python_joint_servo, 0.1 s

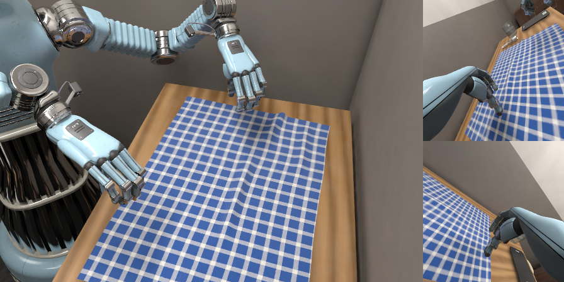R joints 120 45 -91 116 -132 61 -93, 575 113 162, 12 1 -99, 88 46 11, 51, tips 16 53 128, 25 121 127, 6 121 127, -11 121 122, -27 124 106. L joints 0 55 59 111 79 -90 -18, 421 499 127, 0 4 -100, -98 18 0, 51, tips 16 -53 128, 25 -121 127, 6 -121 127, -11 -121 122, -28 -122 106. Torso joints 234. Camera 1103 -14 752, -62 40 -67, 52 85 2
right.servo_j([2.094, 0.786, -1.586, 2.018, -2.307, 1.072, -1.618])
right.gripper.move(0.051)
right.move_thumb(0.016, 0.053, 0.128)
right.move_index(0.025, 0.121, 0.127)
right.move_middle(0.006, 0.121, 0.127)
right.move_ring(-0.011, 0.121, 0.122)
right.move_little(-0.027, 0.124, 0.106)
left.servo_j([-0.008, 0.964, 1.025, 1.938, 1.380, -1.569, -0.311])
left.gripper.move(0.051)
left.move_thumb(0.016, -0.053, 0.128)
left.move_index(0.025, -0.121, 0.127)
left.move_middle(0.006, -0.121, 0.127)
left.move_ring(-0.011, -0.121, 0.122)
left.move_little(-0.028, -0.122, 0.106)
torso.move(0.234)

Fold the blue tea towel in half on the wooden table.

right.servo_j([2.053, 0.809, -1.589, 2.047, -2.383, 0.953, -1.683])
right.gripper.move(0.046)
right.move_thumb(0.016, 0.055, 0.128)
right.move_index(0.025, 0.116, 0.127)
right.move_middle(0.006, 0.117, 0.127)
right.move_ring(-0.011, 0.119, 0.122)
right.move_little(-0.027, 0.121, 0.106)
left.servo_j([0.050, 1.000, 0.940, 1.870, 1.368, -1.528, -0.360])
left.gripper.move(0.045)
left.move_thumb(0.016, -0.055, 0.128)
left.move_index(0.025, -0.116, 0.127)
left.move_middle(0.006, -0.117, 0.127)
left.move_ring(-0.011, -0.119, 0.122)
left.move_little(-0.028, -0.121, 0.106)
